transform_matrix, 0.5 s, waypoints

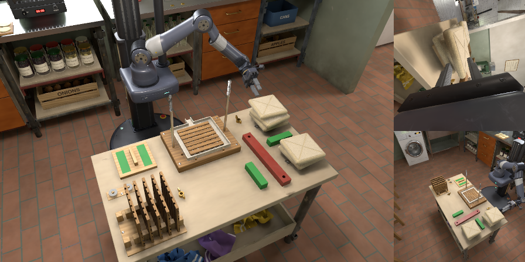R 459 506 115, 96 -10 -25, 25 -1 97, 40. Base. Camera 1467 -333 1055, -64 31 -70, 42 91 1
matrix: 0.100 0.247 0.964 0.459 0.995 -0.014 -0.100 0.506 -0.011 0.969 -0.247 0.115; gripper: 0.040
base: 0.000 0.000 0.000

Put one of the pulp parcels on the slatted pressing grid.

matrix: 0.100 0.237 0.966 0.503 0.995 -0.020 -0.098 0.501 -0.004 0.971 -0.238 0.098
